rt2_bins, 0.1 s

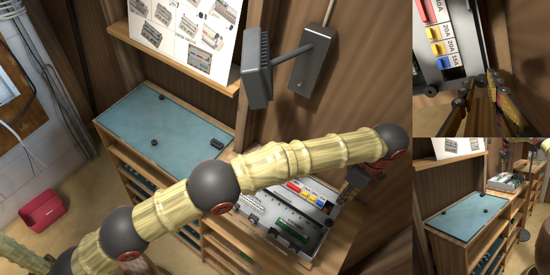R 626 -505 104, 0 0 -100, 97 -25 0, 23. Base. Camera 65 -386 919, 51 35 -79, 55 -84 -1

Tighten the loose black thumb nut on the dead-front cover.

0 128 127 128 128 128 108 229 128 128 128
